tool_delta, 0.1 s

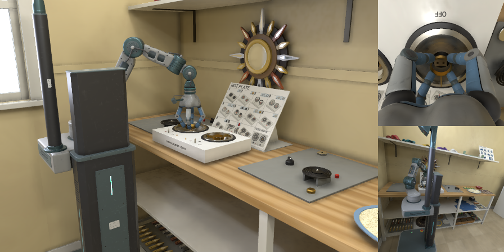R 0 421 1657, 0 100 0, 15 0 99, 47, tips 0 -32 155, 32 0 156, 0 34 156, -34 0 156. Base. Camera 505, 0 25 97, 100 2 0

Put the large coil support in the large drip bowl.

R500500505500500500485t500509497i483500493m500481492r520500492 B500500500
